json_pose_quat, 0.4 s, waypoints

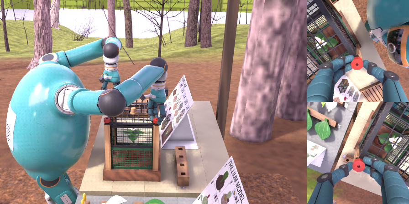R 331 -394 300, 0 0 -100, -3 100 0, 20, tips 0 -18 145, 12 20 146, -12 17 146. L 239 -106 302, -1 0 -100, -49 87 0, 20, tips 0 19 145, 12 -17 146, -12 -19 147. Base. Camera -314 -1575 974, 43 81 -40, 89 -46 2
{"right": {"position": [0.331, -0.394, 0.300], "rotation": [0.000, 0.013, -1.000, 0.002], "gripper": 0.020, "thumb": [0.000, -0.018, 0.145], "index": [0.012, 0.020, 0.146], "middle": [-0.012, 0.017, 0.146]}, "left": {"position": [0.239, -0.106, 0.302], "rotation": [0.005, 0.251, -0.968, -0.001], "gripper": 0.020, "thumb": [0.000, 0.019, 0.145], "index": [0.012, -0.017, 0.146], "middle": [-0.012, -0.019, 0.147]}, "base": [0.000, 0.000, 0.000]}

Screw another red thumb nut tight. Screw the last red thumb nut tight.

{"right": {"position": [0.329, -0.393, 0.301], "rotation": [0.000, -0.342, -0.940, 0.003], "gripper": 0.006, "thumb": [0.000, -0.005, 0.140], "index": [0.012, 0.010, 0.143], "middle": [-0.012, 0.008, 0.143]}, "left": {"position": [0.241, -0.105, 0.303], "rotation": [0.006, -0.108, -0.994, 0.003], "gripper": 0.005, "thumb": [0.000, 0.007, 0.140], "index": [0.012, -0.008, 0.143], "middle": [-0.012, -0.008, 0.143]}}
